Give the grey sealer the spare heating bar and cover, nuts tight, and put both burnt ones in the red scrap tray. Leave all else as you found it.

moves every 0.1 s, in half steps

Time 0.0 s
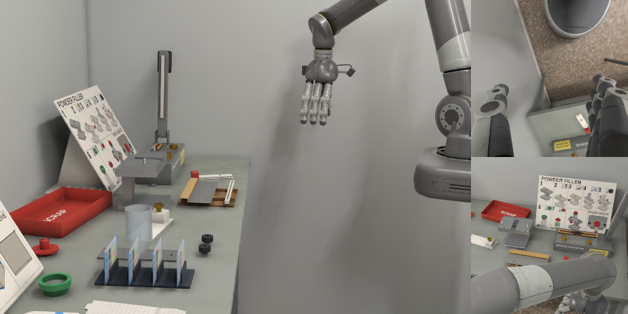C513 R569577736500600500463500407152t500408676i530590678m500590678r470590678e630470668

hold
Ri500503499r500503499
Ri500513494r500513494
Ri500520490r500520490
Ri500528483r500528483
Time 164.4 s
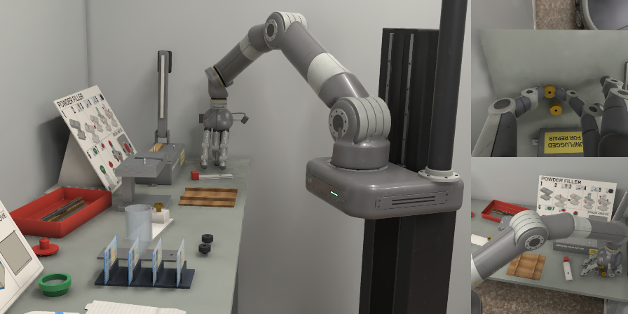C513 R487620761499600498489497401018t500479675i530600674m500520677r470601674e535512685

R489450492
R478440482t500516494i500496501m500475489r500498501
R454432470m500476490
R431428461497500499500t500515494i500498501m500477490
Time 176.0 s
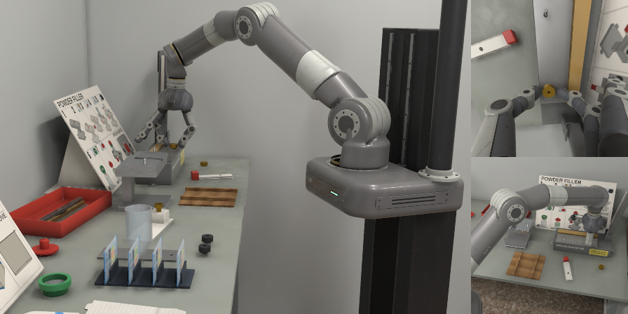C513 R451602740494600501400494506029t500473676i530611668m500525678r470611667e515507666

R501500502499404498500i500508494r500512491
R500500500500402500500r500507494
R500498500501402502500i500505495m500501500r500504497
R500498500500402500500i500505495
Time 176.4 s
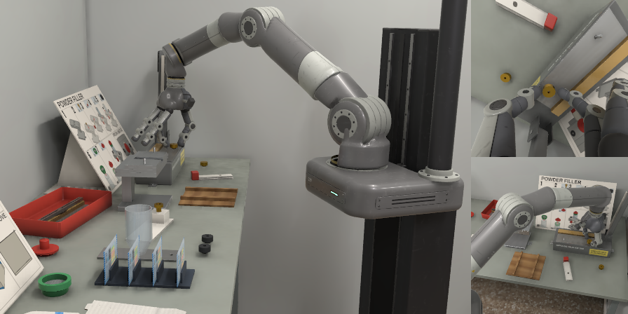C513 R451602740496600497423495436032t500471676i530619662m500526678r470623658e518509671

R501500502500402500500t500504500i500506495m500496500
R500504500498402501500
R500502500500420500500t500504500
R500502500500466500500t500501500
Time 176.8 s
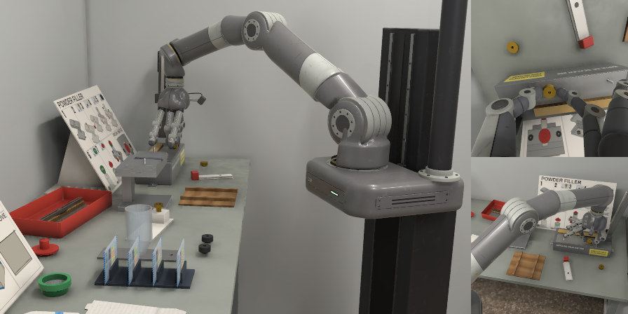C513 R452602741498600495477494403026t500474676i530622659m500523678r470624657e520512675

R499502498500518500500t500510497i500499500m500484495r500497502
R500500500500564500500t500501500i500502498m500498500r500500499
R500500500500590500500t500510497i500499500m500485495r500497503
R500500500500598500500t500518493i500498502m500474488r500494505
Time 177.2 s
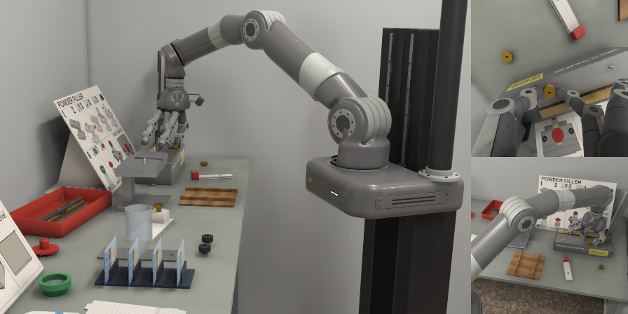C513 R451602741497600495455495411021t500477675i530620661m500521677r470623658e519511673

R500498500500598500500i500494505m500473488
R502498499500598500500t500516494i500493505m500476490r500492506
R500498500500598500500t500514495i500493505m500480492r500492506e481490471
R500498500500598500500t500512496i500495504m500482493r500492505
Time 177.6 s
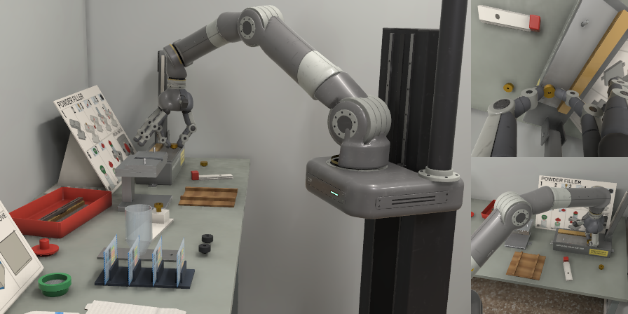C513 R452602741495600498406495467018t500478675i530613667m500519677r470615665e516508668

R499498498500598500500i500494504m500483494r500492505
R499498498500570500500t500506498i500497502m500491497r500499501
R500496500500522500500t500501500i500503498m500499500r500505497
R500496500500474500500t500499500i500504497m500501500
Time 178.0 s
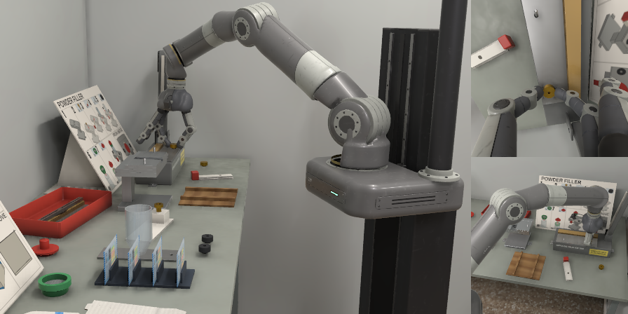C513 R452602741495600501403495524020t500477676i530606672m500520678r470610668e513507664

R500496500500430500500t500498500i500505496m500503500
R500498500500406500500t500497499i500503498m500503499
R501500502500402500500m500503499
R500502500500402500500t500498499m500502500
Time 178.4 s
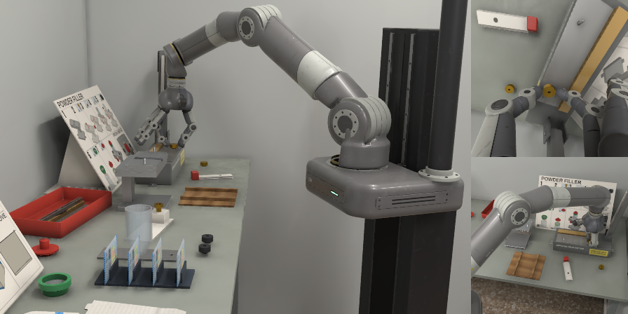C513 R452602741495600498408495462026t500474675i530612667m500523677r470613666e517508669

R500500500500402500500t500498500i500504497m500502500r500505497
R500500500500402500500t500501501i500513489m500499501r500512491
R500502500500402500500t500503501i500512490m500497501
R500502500500404500500
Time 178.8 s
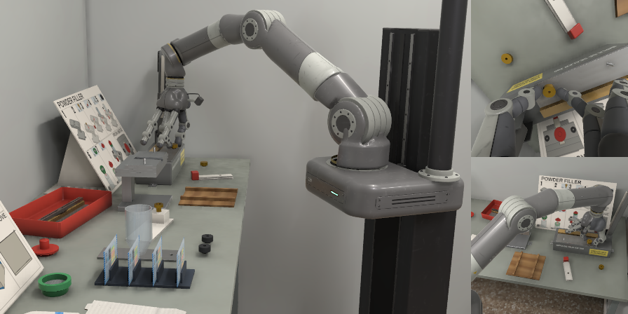C513 R451602741497600495451495413028t500473675i530618663m500524678r470620661e519511673

R500502500500438500500t500501500m500499500
R500502500500488500500t500509497i500500499m500486495r500497502
R500502500500538500500t500517494i500495504m500475490r500493506
R500500500500576500500t500517494i500491507m500475489r500492506
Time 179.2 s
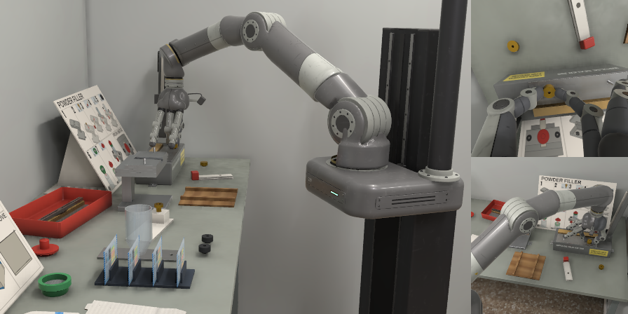C513 R451602741498600495473495404019t500477675i530619662m500519677r470621660e519512674

R500498500500594500500i500493506m500477490r500492506
R502498499500600500500t500513496i500495503m500479492r500492506
R502498499500600500500t500511496i500498502m500482493r500492505
R500498500500598500500t500510497i500497502m500483494r500492505
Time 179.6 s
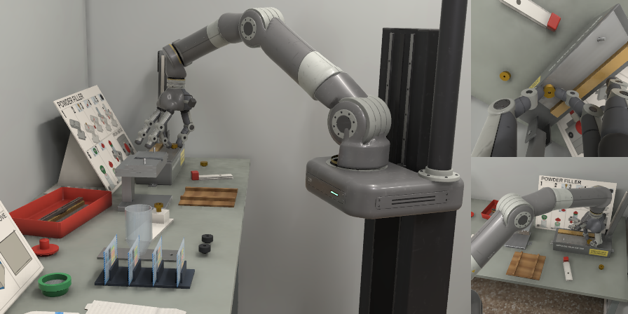C513 R452602741496600497420495440018t500478675i530610669m500519677r470612666e517509670

R499498498500598500500t500509497i500493504m500485495r500492505
R499498498500598500500t500508497i500494503m500487495r500492505
R499500498500592500500t500506498i500498501m500490497r500494503
R499498498500552500500t500502499i500503498m500496499r500501499
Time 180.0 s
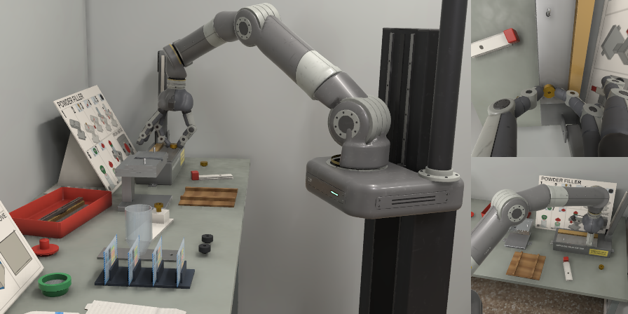C513 R452602741495600501402495519019t500477675i530604672m500519677r470602673e514507665

R500496500500502500500t500499500i500505498m500501500r500505497
R500496500500454500500t500499500m500502500
R500498500500418500500t500498500m500503500
R500498500500404500500t500497500m500504500
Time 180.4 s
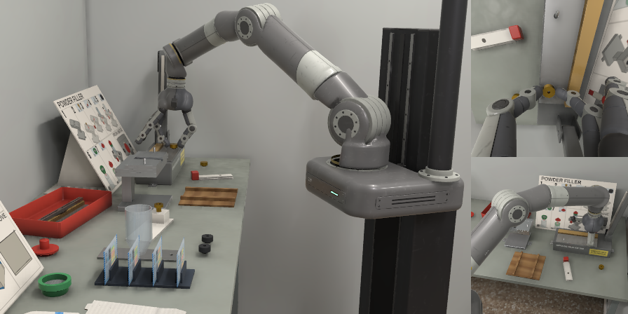C513 R451602740495600500400495501024t500475676i530609670m500522678r470606670e516508667

R501500502500402500500t500497500
R501500502500402500500i500501499r500502499
R500500500500402500500i500508494m500502500r500510494
R498500501500402500500t500502500i500516487m500499500r500518487
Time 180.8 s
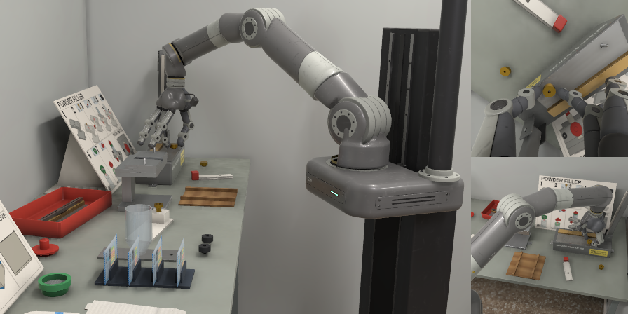C513 R451602741496600496434495425030t500472676i530610668m500525678r470610668e519510672

R500504500500402500500t500507498i500512490m500489497r500513490
R500502500500414500500t500504500i500509492m500496500r500509493
R500502500t500509497i500502498m500488496r500501499
R501502502500508500500t500518493i500495504m500474488r500496504
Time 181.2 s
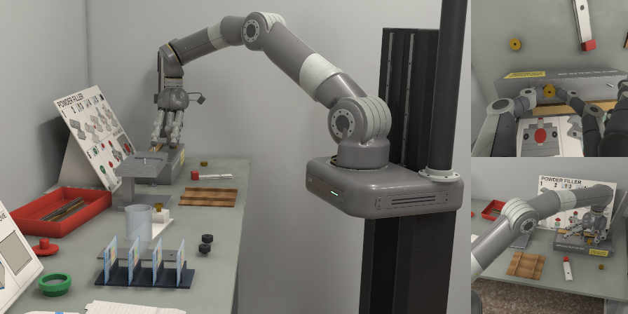C513 R451602741499600495485495401021t500476675i530623658m500521677r470624658e519512675

R502502499500554500500t500523490i500492506m500465482r500492507
R502500499500586500500t500519492i500492506m500469485r500491507
R502500499500598500500t500519492i500492506r500491506
R502498499500600500500t500518493i500492505m500471487r500493505
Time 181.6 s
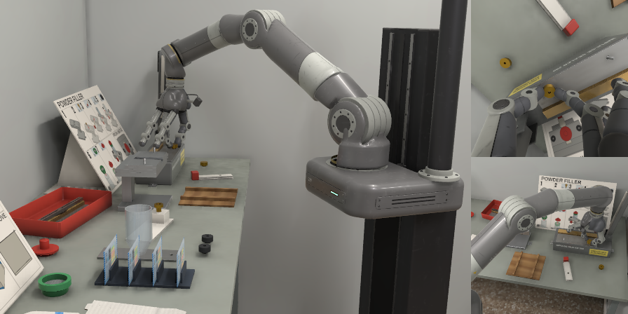C513 R451602741497600496442495418018t500478674i530615664m500519676r470615665e519510672

R502498499500598500500i500492505m500472487r500493505
R501500497500598500500i500492505r500492505
R501500497500598500500t500517494i500493504m500472488r500495503
R499498498500598500500i500493504m500473488r500499501
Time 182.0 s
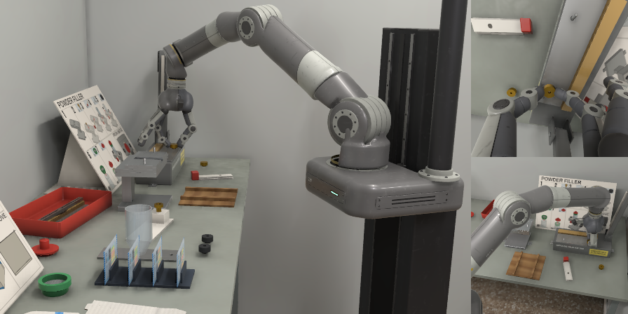C513 R452602741495600499401495491018t500478674i530605671m500519676r470604672e516508667

R499498498500580500500t500510497i500497501m500483494r500501499
R499498498500534500500t500502499i500503498m500497499
R499496498500498500500t500499500i500505497m500501500
Rt500498500i500504498m500502500r500501500
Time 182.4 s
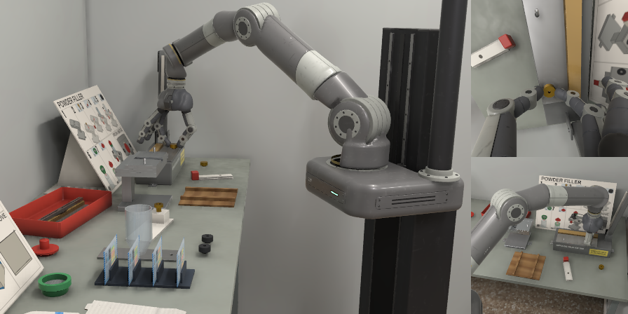C513 R452602741495600501403495524020t500477675i530603671m500520677r470605672e514507665

Rt500498499m500502499r500501500
hold
hold
R500500500500456500500t500499500m500501500r500502499
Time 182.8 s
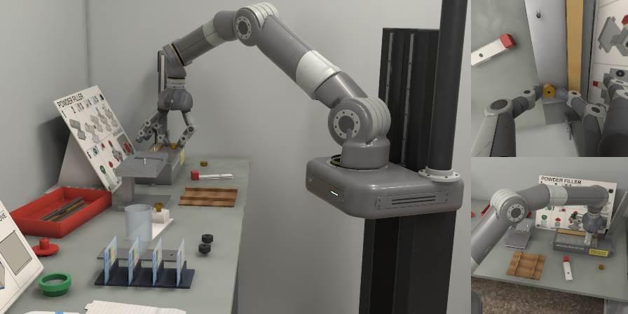C513 R451602741495600501403495522024t500475674i530606670m500522676r470604673e514507665

R500500500500414500500
R504500503500402500500
R501500502500402500500r500500499
R498500501500402500500i500505497m500502501r500505497
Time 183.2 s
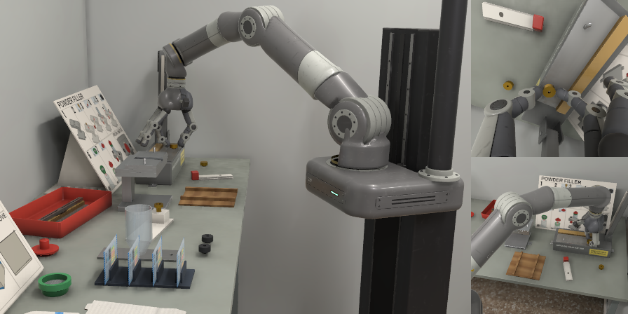C513 R452602741496600498412495453026t500474674i530606670m500523676r470606671e518509670

R500500500500402500500t500498501i500510494m500503501r500510493
R500500500500402500500t500502502i500518488m500499502r500518486
R500502500498402501500t500502501
R500502500500416500500t500504501m500497501
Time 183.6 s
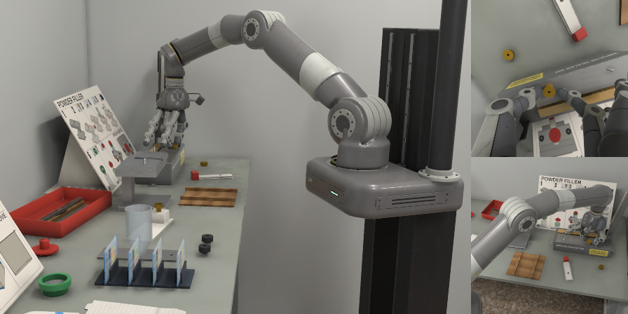C513 R451602741498600495469494405026t500474676i530622659m500523678r470621660e520512675

R500502500500462500500t500505499i500502499m500492498r500502498
R499502498500514500500t500513496i500494505m500481493r500494505
R500502500500558500500t500512496r500493506
R500500500500588500500t500507497i500489509m500490496r500492506
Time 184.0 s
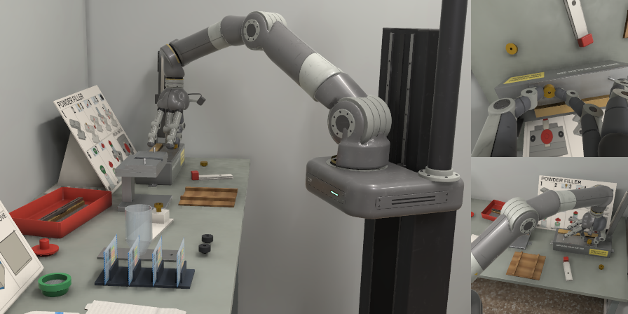C513 R451602741498600495474495404019t500477675i530620662m500520678r470621660e520512674

R500500500500598500500t500505498i500493505m500492497r500492506
R500500500500598500500t500504499m500493498r500492506
R502498499500598500500t500505498i500497502m500492497r500492505e485486474
R501500497500598500500t500507497i500496503m500489496r500492505
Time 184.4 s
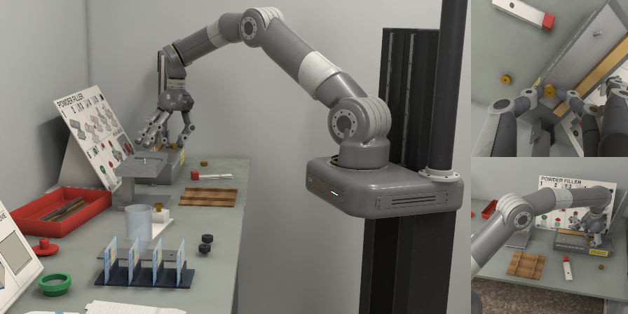C513 R452602741495600497411495456020t500477675i530610669m500520678r470610668e517509670

R499500498500598500500i500495503r500492505
R500498500500598500500t500508497i500498501m500488496r500492505
R500498500500576500500t500505499i500501499m500493498r500497501
R500496500500530500500t500501500i500503498m500499500r500504498
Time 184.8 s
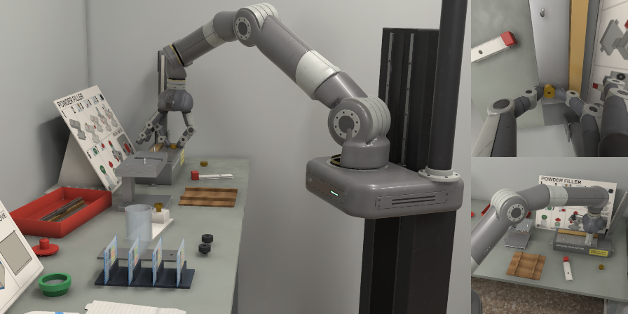C513 R452602741495600501403495523020t500477675i530606671m500520677r470601674e514507665

R500496500500478500500t500499500m500502500r500506496
R500496500500434500500t500498500m500503500
R500498500500408500500t500497500m500504500
R501500502500402500500t500497500i500501500
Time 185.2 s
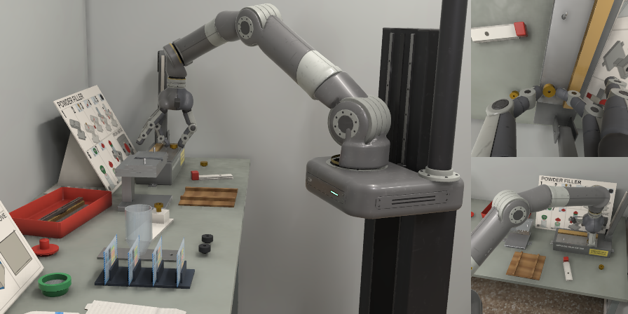C513 R452602741495600499402495482026t500474676i530608670m500523678r470606670e516508668

R500500500500402500500
R500500500500402500500i500507495m500502500r500508495
R500500500500402500500t500502500i500516487m500498500r500518487
R500502500500402500500t500503499i500514489m500496499
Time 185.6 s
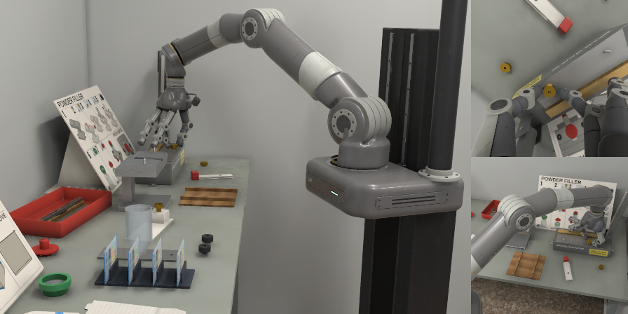C513 R452602741497600496441495419030t500472676i530615665m500525678r470615665e519510673

R498502501500402500500t500512496i500505496m500481494r500505496
R500502500500434500500t500503499i500503497m500495499r500503497
R500502500500482500500t500514496i500499501m500480492r500497503
R500502500500532500500t500522491i500494505m500467483r500493506
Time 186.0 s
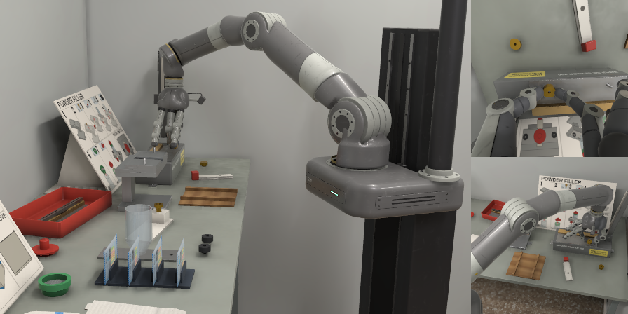C513 R451602741499600495485495401019t500477675i530623659m500520677r470623659e519512675

R500502500500574500500i500492506m500466483r500492506
R502502499500594500500t500520492i500492506m500468485r500492506
R502502499500598500500t500519493i500492506m500470487r500492506
R500500500500598500500t500518493i500492505m500472488r500492505
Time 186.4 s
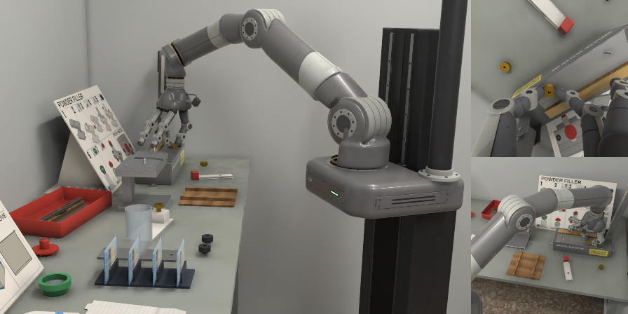C513 R451602741496600496428495431017t500478674i530613666m500519676r470613667e518510672

R502502499500598500500t500517494i500492505m500473489r500492505
R501502497500598500500t500515494i500492505m500476489r500493504
R499502498500598500500t500514495i500492505m500477490r500492504
R499502498500596500500t500511496i500494503m500482493r500494503
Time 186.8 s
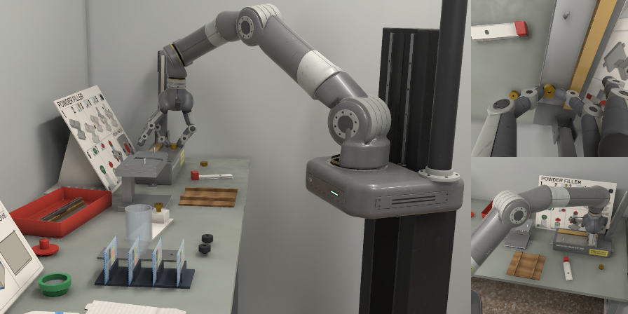C513 R452602741495600500400495500018t500478675i530603673m500519677r470603673e515507667

R499500498500558500500t500505499i500500499m500492498r500501500
R500498500500508500500t500499500i500505497m500501500r500505497
R500498500500458500500t500498500i500506497m500502500
R500500500500420500500t500497500m500503500
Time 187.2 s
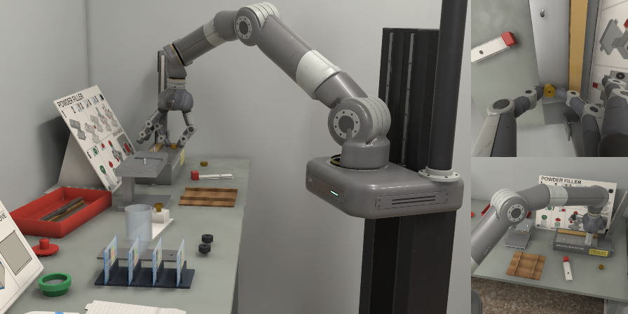C513 R452602741495600501401495511022t500476675i530605671m500521677r470604672e515507666

R500500500500404500500t500497500m500503500
R500500500500402500500t500498499r500501500
R498500501500402500500i500502499m500502500r500503499
R499498503500402500500t500498500i500510493m500502500r500510493
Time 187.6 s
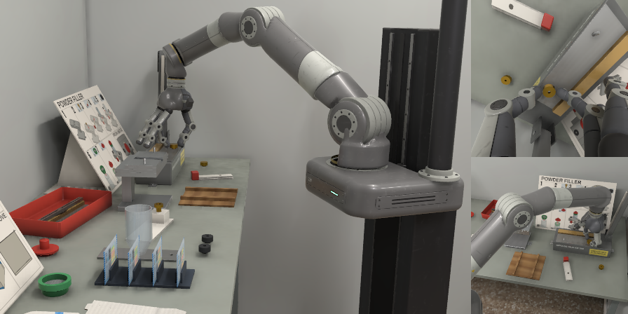C513 R451602740496600497420495440027t500474675i530607670m500524677r470607670e518509671

R501500502500402500500t500502501i500518486m500497500r500518486
R500502500500402500500
R500502500500410500500t500503501m500496501r500510492
R499502498500452500500t500502500i500503498m500496499r500503498
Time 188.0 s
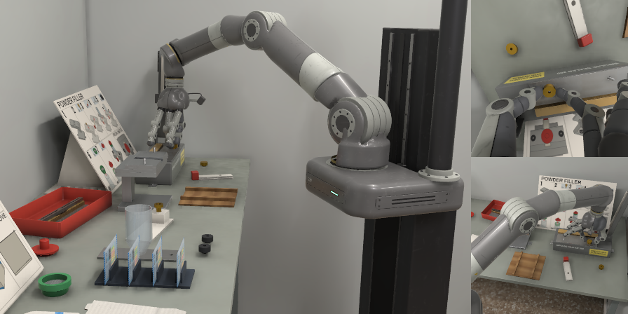C513 R452602741499600495481495402024t500475676i530624658m500522678r470624658e520512675

R500502500500502500500t500511497i500496504m500483494r500496504
R500500500500550500500t500513495i500493506m500479491r500493506
R500500500500584500500t500510496i500493506m500484494r500492506
R500500500500598500500t500510497i500492506r500492506
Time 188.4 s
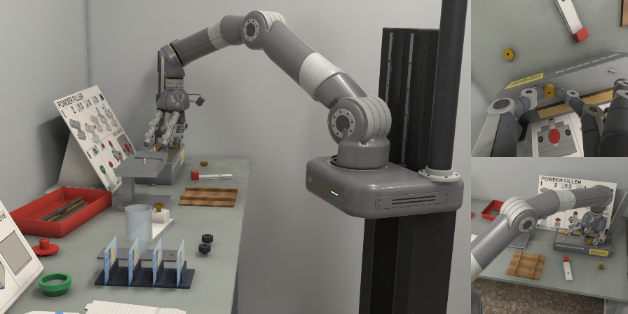C513 R451603741497600495452495412019t500478675i530619662m500519677r470618663e519511674

R500498500500600500500t500509497i500492506m500485495r500492506
R502498499500598500500i500492506r500492505
R502500499500598500500t500509497i500492505m500486495r500492505
R500500500500598500500t500508498i500492505m500487496r500492505
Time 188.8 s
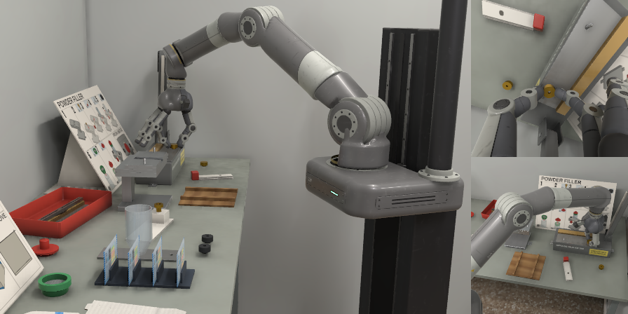C513 R452603741495600498405495470019t500477675i530609669m500520677r470608669e517508669

R499498498500598500500t500507498m500488496r500492505
R499498498500582500500t500505499i500498501m500492498r500496502
R500498500t500502499i500502499m500498499r500503498
R500496500500502500500t500499500i500504498m500501500r500506496
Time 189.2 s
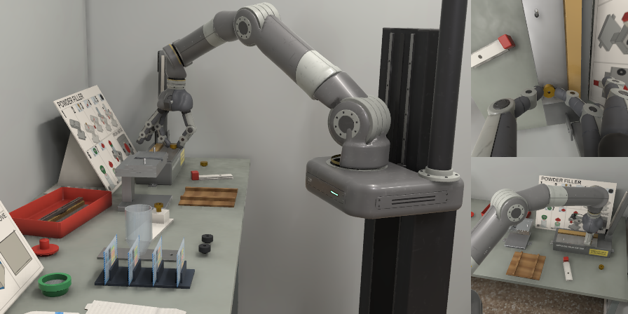C513 R452602741495600501403495525020t500477676i530605672m500520678r470603672e514507665

R500496500500492500500t500498500i500503498m500502500r500505497
Rt500497500m500503500
Rt500497499m500504499
hold
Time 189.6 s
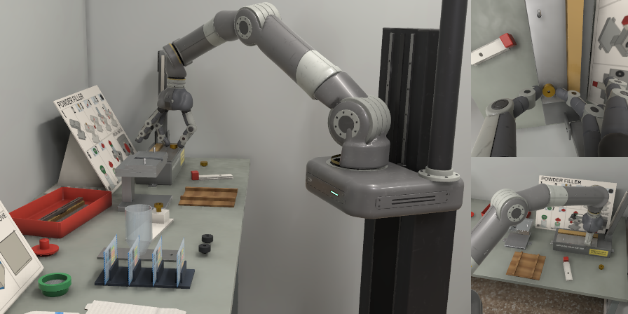C513 R451602741495600501402495521025t500474676i530607670m500522678r470607670e515507665

R502502499500498500500t500498500i500509494m500503500r500508495
R502502499500466500500i500512491r500512491
R500500500500426500500i500513490m500502501r500513490
R501500502500406500500t500499501i500509493r500509493
